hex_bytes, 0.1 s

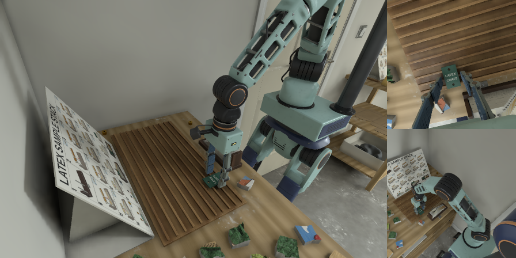R 104 491 500, 0 100 0, -52 0 86, 55. Base. Camera 533, 4 55 84, 100 -7 0

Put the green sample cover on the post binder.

80080380B80080080099F800800800
